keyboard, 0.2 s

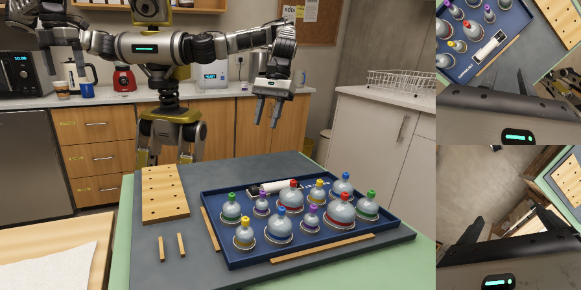R -459 78 757, 0 100 0, 94 0 -33, 110. L 136 205 662, -23 93 -30, -78 1 62, 42. Base. Camera 1207, 0 38 92, 100 0 0

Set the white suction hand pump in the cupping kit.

esc
